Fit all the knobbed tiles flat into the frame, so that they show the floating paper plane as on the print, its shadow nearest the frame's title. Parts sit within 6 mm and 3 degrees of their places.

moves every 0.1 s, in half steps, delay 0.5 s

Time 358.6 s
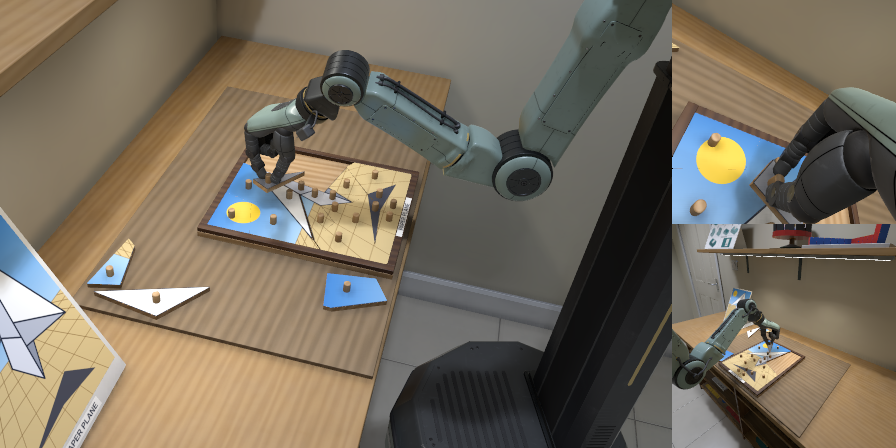C540 R493700528499600500409499541000t519543649i522570650m508553581r487550571e601677511

hold
hold
hold
R500512502500506500500
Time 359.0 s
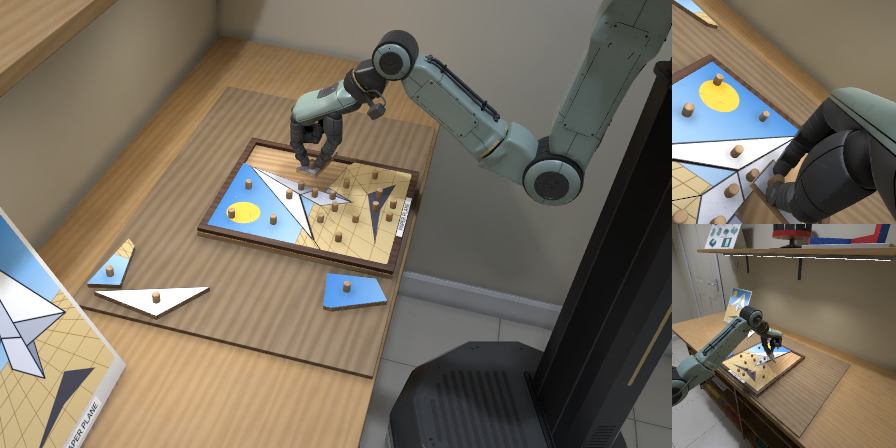C540 R510700540499600500401499514000t519543649i522570650m508553581r487550571e613679512

R502524502500510500500
R502532500
R500534500
R498530500
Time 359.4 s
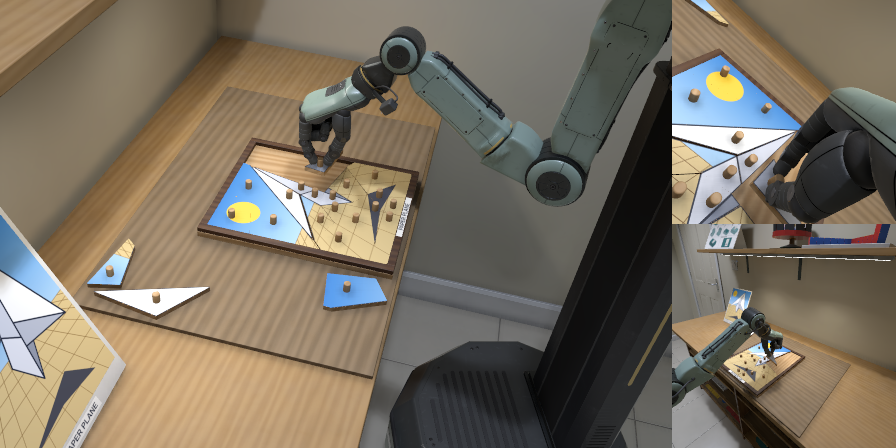C540 R511700540500600500401500512000t519543649i522570650m508553581r487550571e613679512

R500524500
R504516497
R505506493
R504502491
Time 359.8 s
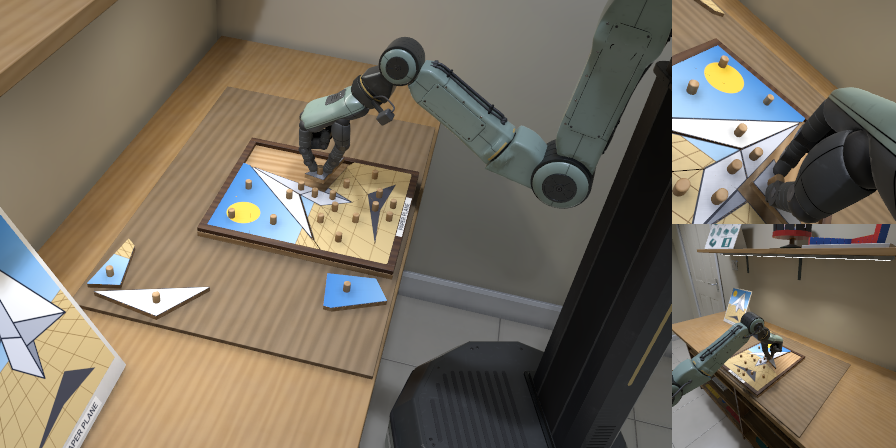C540 R511706540500600500401500516000t519543649i522570650m508553581r487550571e616679510

R503500493
R502502498
R500504500
Rt502505499
